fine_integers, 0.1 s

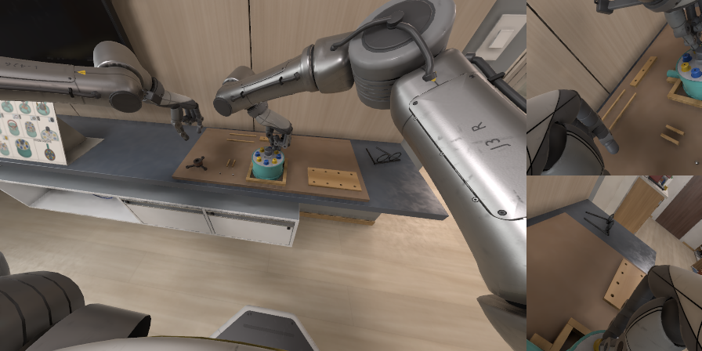R 640 42 110, 0 0 -100, 0 -100 0, 0, tips 17 42 134, 18 55 136, 6 47 80, -11 44 71. L 594 320 170, 0 0 -100, -90 43 0, 19, tips 14 -26 134, 16 -75 135, 7 -47 80, -11 -43 72. Base. Head 9 45. Camera 133 15 481, 69 11 -71, 15 -99 0
64034,4210,11045,31397,48,77,0,1720,4243,13419,1830,5523,13562,640,4678,7971,-1061,4371,7092,59437,32039,17036,-16755,26568,25,1909,1449,-2598,13444,1644,-7545,13522,693,-4711,8011,-1109,-4305,7157,0,0,0,1537,7893

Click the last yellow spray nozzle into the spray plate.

63978,4191,9235,31389,56,-32,0,1820,5544,13020,2022,4166,13074,640,4675,7672,-1061,4368,6850,59549,32041,16943,-16764,26579,48,1881,1474,-2597,13449,1634,-7511,13516,685,-4689,7994,-1108,-4305,7123,-2,-2,-3,1537,7893
